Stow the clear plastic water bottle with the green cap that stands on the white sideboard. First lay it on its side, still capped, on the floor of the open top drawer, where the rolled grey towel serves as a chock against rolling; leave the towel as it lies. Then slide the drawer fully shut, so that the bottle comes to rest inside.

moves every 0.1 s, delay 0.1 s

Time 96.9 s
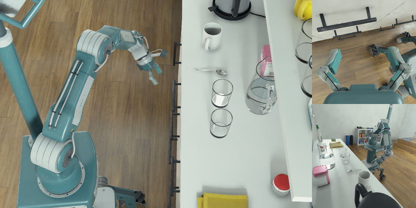C556 R499877541552579467478475406070

R495495499500500500500
hold
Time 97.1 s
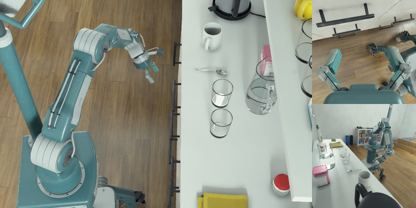C556 R498876541552579467478475406070

hold
hold
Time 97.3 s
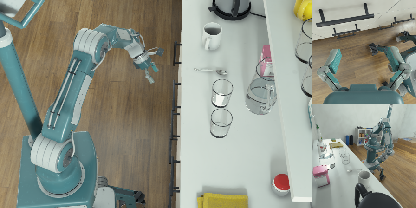C556 R498876541552579467478475406070

hold
hold
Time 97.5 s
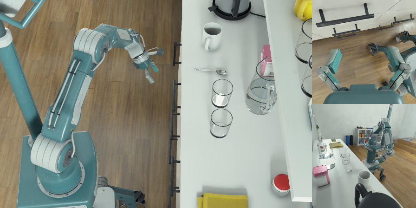C556 R498876541552579467478475406070

hold
hold
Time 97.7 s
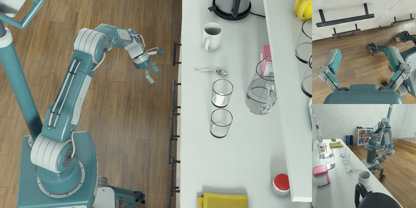C556 R498876541552579467478475406070

hold
hold
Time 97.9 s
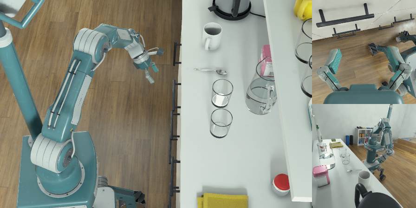C556 R498876541552579467478475406070

done
